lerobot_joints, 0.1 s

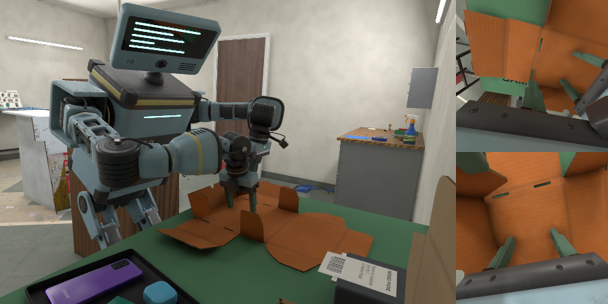R joints 102 18 -79 90 81 -82 -22, 510 7 17, -1 26 -96, 100 3 0, 72. L joints 120 28 -90 97 -80 93 -110, 483 106 91, -13 0 -99, 2 -100 0, 0. Torso joints 402. Base. Camera 962 -710 358, -57 80 -20, 81 59 4
{"right_j1.pos": 101.5, "right_j2.pos": 17.7, "right_j3.pos": -78.8, "right_j4.pos": 89.7, "right_j5.pos": 80.8, "right_j6.pos": -81.9, "right_j7.pos": -22.0, "right_grip.pos": 65, "left_j1.pos": 120.3, "left_j2.pos": 28.1, "left_j3.pos": -90.4, "left_j4.pos": 96.7, "left_j5.pos": -79.9, "left_j6.pos": 93.2, "left_j7.pos": -109.8, "left_grip.pos": 0, "t1.pos": 402.2, "forward.pos": 0.0, "left.pos": 0.0, "turn_left.pos": 0.0}

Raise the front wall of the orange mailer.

{"right_j1.pos": 100.9, "right_j2.pos": 17.6, "right_j3.pos": -79.3, "right_j4.pos": 89.5, "right_j5.pos": 80.3, "right_j6.pos": -81.2, "right_j7.pos": -21.9, "right_grip.pos": 66, "left_j1.pos": 121.3, "left_j2.pos": 25.2, "left_j3.pos": -89.8, "left_j4.pos": 87.7, "left_j5.pos": -81.5, "left_j6.pos": 94.3, "left_j7.pos": -115.9, "left_grip.pos": 0, "t1.pos": 401.9, "forward.pos": 0.0, "left.pos": 0.2, "turn_left.pos": 0.0}
